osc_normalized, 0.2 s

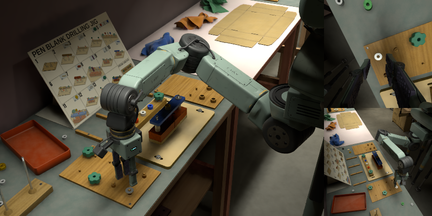R 559 313 927, 0 -1 -100, 94 -33 0, 35. Base. Camera 58 920 1668, 44 -70 -56, -86 -52 -3

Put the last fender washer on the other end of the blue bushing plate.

[-0.003, 0.002, -0.008, 0.000, 0.000, 0.000, 0.41, 0.000, 0.000, 0.000]
